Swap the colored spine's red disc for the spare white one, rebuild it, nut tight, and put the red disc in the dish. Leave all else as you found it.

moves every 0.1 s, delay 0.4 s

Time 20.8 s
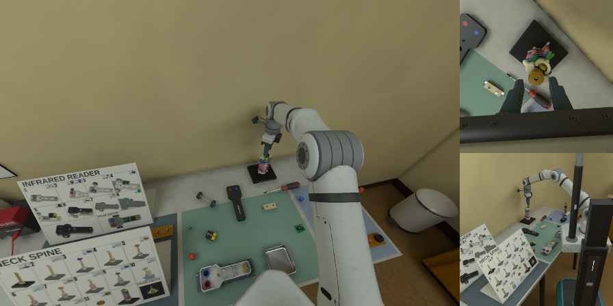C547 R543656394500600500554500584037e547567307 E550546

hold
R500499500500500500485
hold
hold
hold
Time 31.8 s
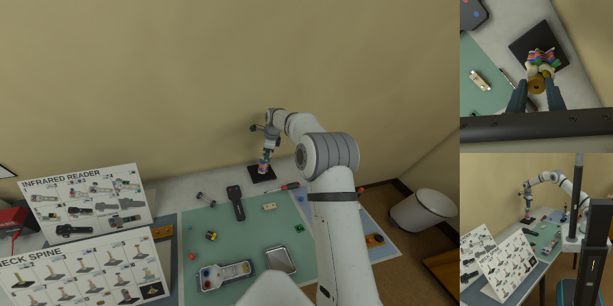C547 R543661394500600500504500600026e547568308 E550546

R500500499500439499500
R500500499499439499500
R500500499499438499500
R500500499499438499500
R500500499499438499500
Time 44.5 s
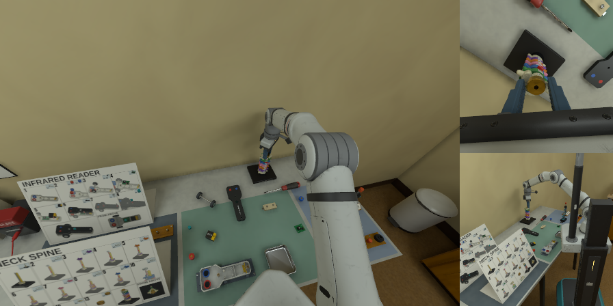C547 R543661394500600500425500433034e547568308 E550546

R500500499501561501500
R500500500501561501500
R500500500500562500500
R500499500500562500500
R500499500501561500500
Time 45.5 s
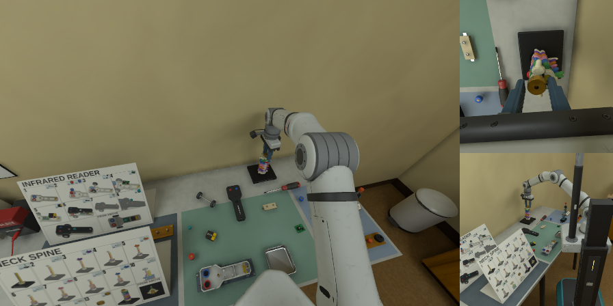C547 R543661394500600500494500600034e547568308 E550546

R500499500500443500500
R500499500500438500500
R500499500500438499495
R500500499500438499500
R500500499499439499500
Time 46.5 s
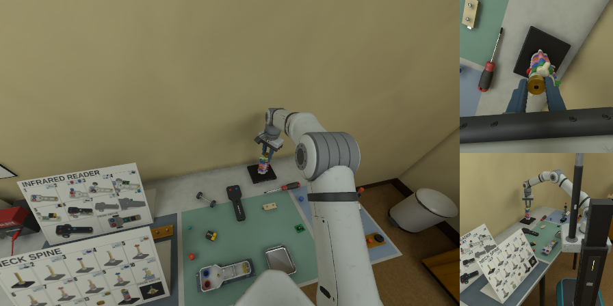C547 R543661394500600500418500557025e548568307 E550546

R500500499500439500500
R500500500500439500500
R500500500500438499500
R500500500500438499500
R500499499499439499500
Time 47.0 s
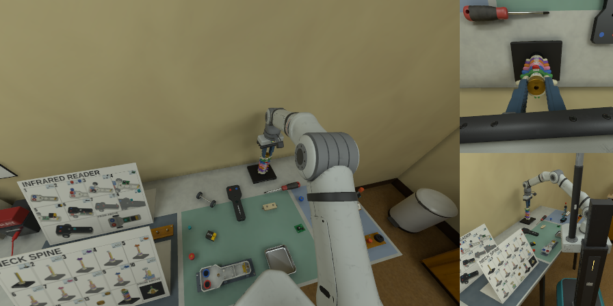C547 R543661394500600500414500450025e547568308 E550546

R500499500499439500500
R500499500500438500500
R500498500500438500500
R500497499500438500500
R500498500500443500500
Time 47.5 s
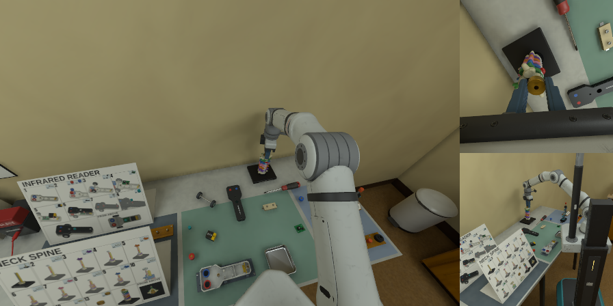C547 R543661394500600500507500400025e547568308 E550546

R500499500500464500500
R500499500500486500500
hold
hold
R500493500
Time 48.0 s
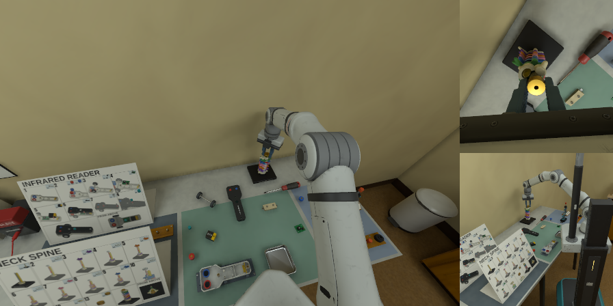C547 R543660394500600500591500458025e547568307 E550546

R501487499
R504483493
R508486486
R517497478498502500500
R525513473495503500500
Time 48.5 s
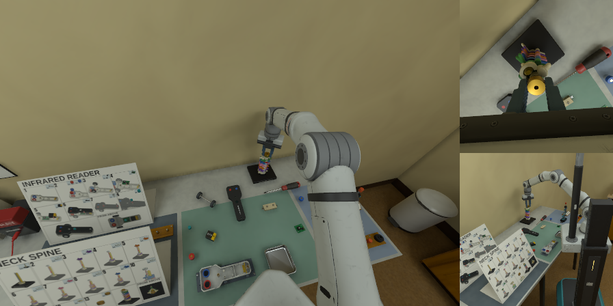C547 R543658394500600500593500463025e548566307 E550546

R531528479495504500500
R533536488496504500500
R532540498497504500500
R531541507499503500500
R530541514502503499500
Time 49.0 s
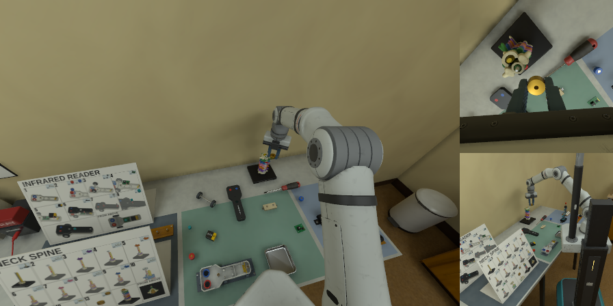C547 R552658384499600496592499460025e553561303 E550546

R527540518503503499500
R524540522504502499500
R521541524504501499500
R516540519504501499500
R510535513
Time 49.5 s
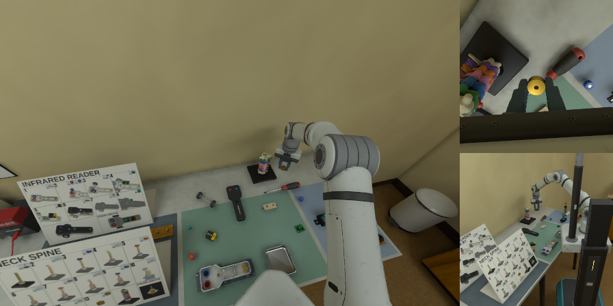C547 R569681388499600495588498453025e561576311 E550546

R504525507502500500500
R501516503502500500512
R500508500501500500500
hold
hold
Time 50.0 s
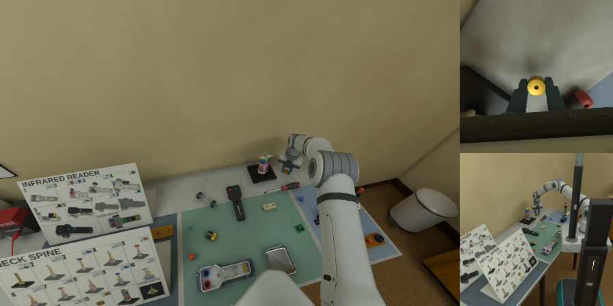C547 R576699396500600499588499452025e565595317 E550546

hold
hold
R500492500
R499484499501499499500
R497472492503497494500
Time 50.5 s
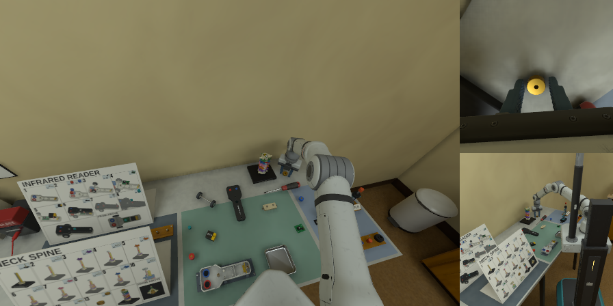C547 R576703396500600500588500452037e566596318 E550546

R493464485505494489540
R487458478508490486540
R483458474511487486540
R479458474514484488540
R475459477516481491536
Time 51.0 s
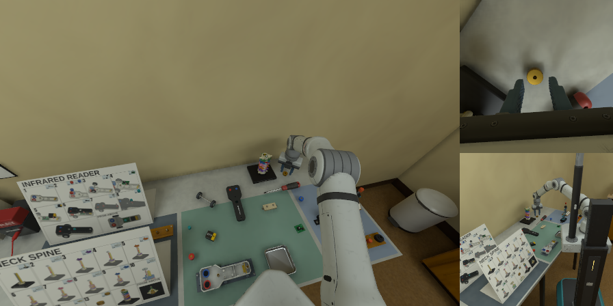C547 R575690392510599506590493457037e562582314 E550546

R470459482518479496500
R467458487520477500500
R464459497520477505500
R462463508519477508500
R466474522518478508500
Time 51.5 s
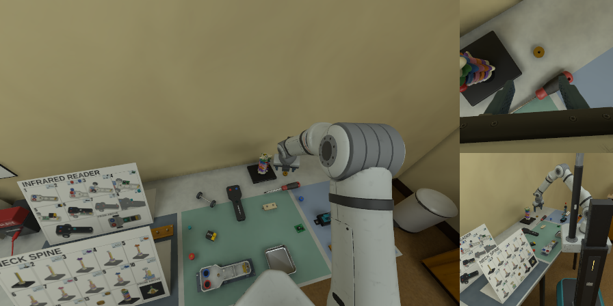C547 R564671381520591536597486482076e552551295 E550546

R471486529516481507500
R481500526511487506500
R491506519506493504500
R497506510
R500502504501499500500
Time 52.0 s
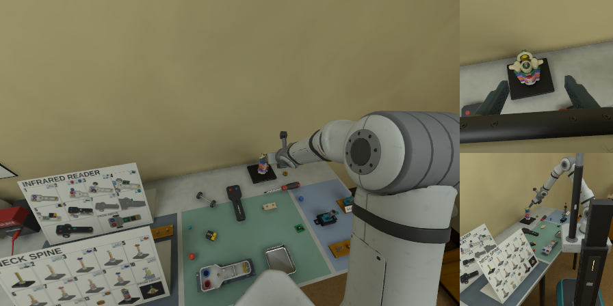C547 R545654388487572568598499520085e552542285 E550546

hold
hold
hold
hold
R500503502500500500495
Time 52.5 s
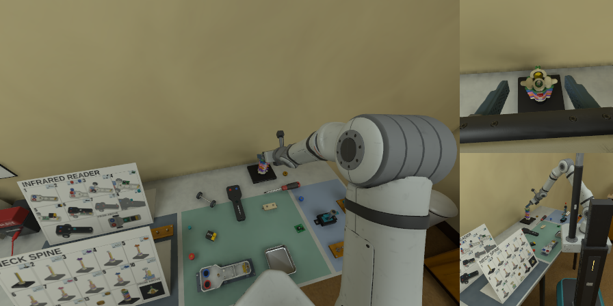C547 R543656392483570570597500525085e553545289 E550546

R500507505
R499513510
R498517512500501500500
R499515509
R499511504
R500504501
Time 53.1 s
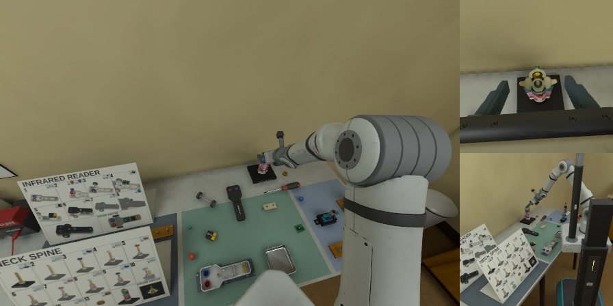C547 R543658393483570570597500524080e553548292 E550546

hold
hold
R500500500500500500485
hold
hold
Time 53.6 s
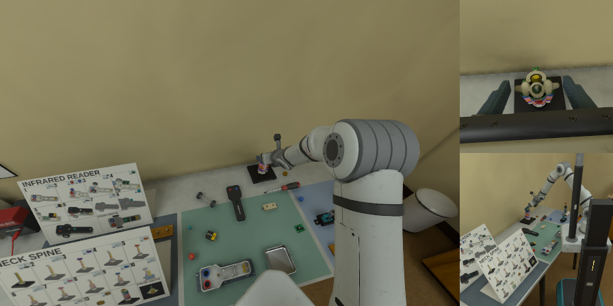C547 R543664396483570570597500524080e552552296 E550546

hold
hold
hold
R500500500500500500495
hold
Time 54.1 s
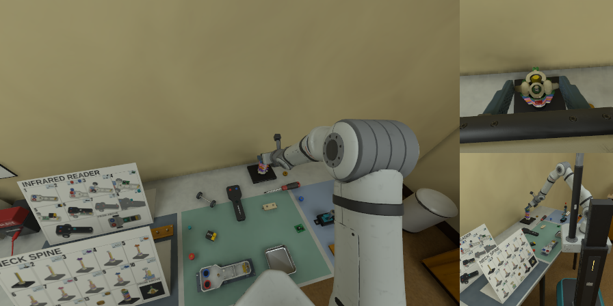C547 R543664397483570570597500524068e552552296 E550546

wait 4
R500493500
R500486500
R500477500
R502472500501500500500
R510471500503501500500
R521475500504503500500
R535486500503505500500
R546499500502507500500
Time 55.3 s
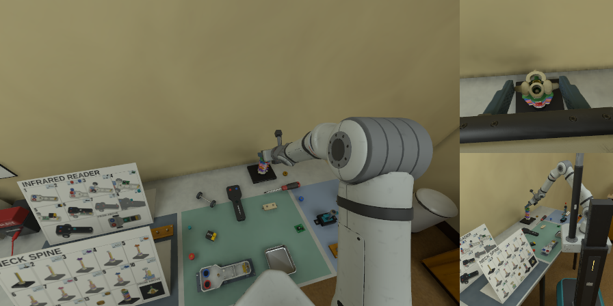C547 R543655397483569570597500524068e552548292 E550546

R552510499501508500500
R552517499500508500500
R550522499499507500500
R549524499499507500500
R548527499499507500500
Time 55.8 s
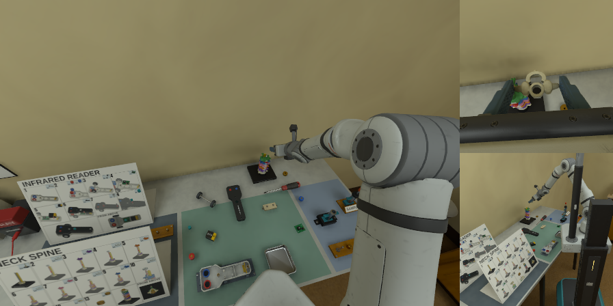C547 R562651397490566574599499514068e560546289 E550546

R547529498499507500500
R545530499499507500500
R543532499500506500500
R541534499500506500500
R540537498499506500500
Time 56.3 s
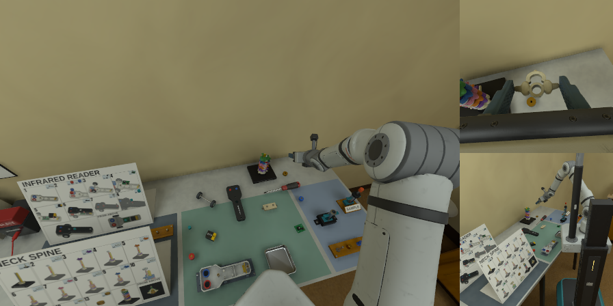C547 R588664396499567574600500502068e572554295 E550546

R536540498499505500500
R531542498499504500500
R522542499499503500500
R514538499499502500500
R506528500
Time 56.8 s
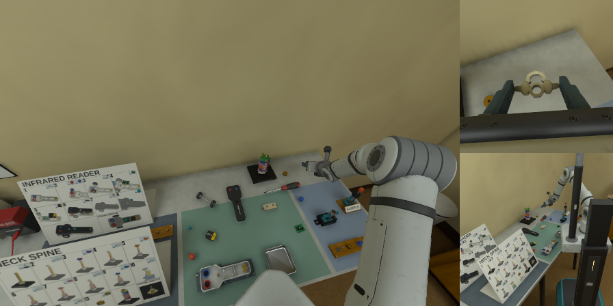C547 R609683396506569573600500491068e584569301 E550546

R501518500500501500511
R500508499
hold
R500500500
hold
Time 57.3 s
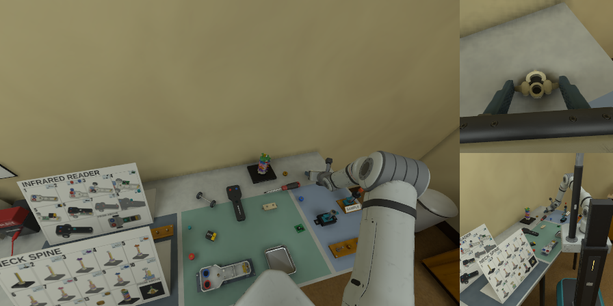C547 R616701396508570571599500488068e590583306 E550546

hold
R499494500
R498485500
R494471499501499499500
R487461497501498499494
R477456496501497500500
R468458494500496500500
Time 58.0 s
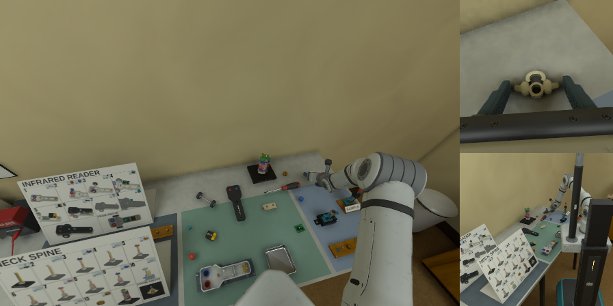C547 R615699396509569571599500488079e589581305 E550546

R462462493500495500500
R459465493500495500500
R457467493500494500500
R454469493500493500500
R452472493500493501500
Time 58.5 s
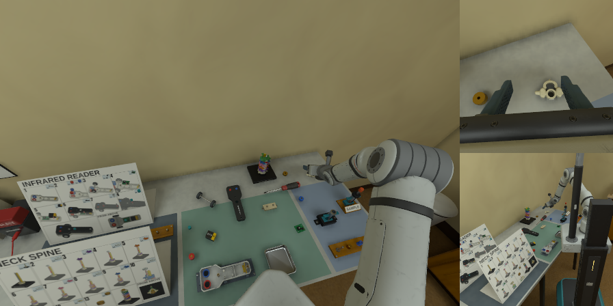C547 R605679393506568573600499493073e581563298 E550546

R452474493500493500500
R451477494500492500500
R449480495500492500500
R447484497500491500500
R446489499500491500500
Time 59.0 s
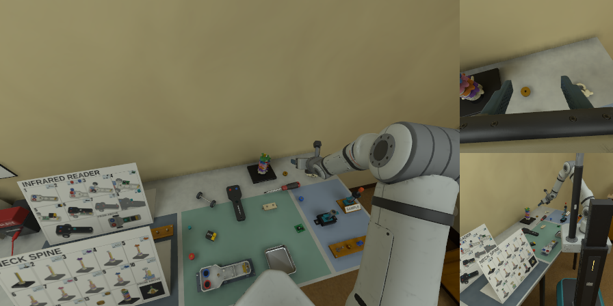C547 R581663389497568573600500504073e568549290 E550546

R451499504499492501500
R459508508499493501500
R474513509499495500500
R488513507499498500500
R496508504
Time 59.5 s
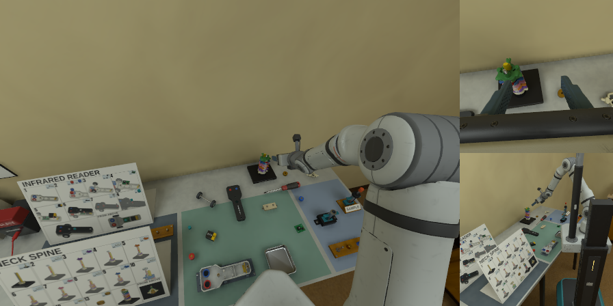C547 R554655387487568572598499519073e556543287 E550546

hold
hold
hold
hold
R500503502500500500495
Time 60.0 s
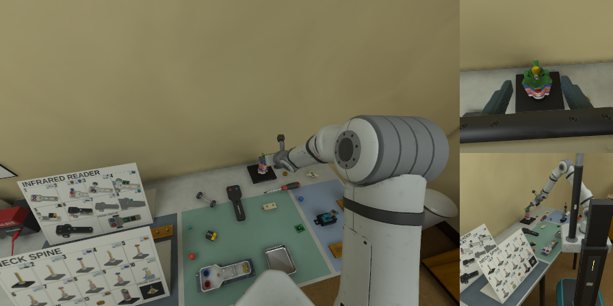C547 R544660391483569570597500524073e553547291 E550546

R499507505
R498513509
R498516511
R498515508
R499510505
hold
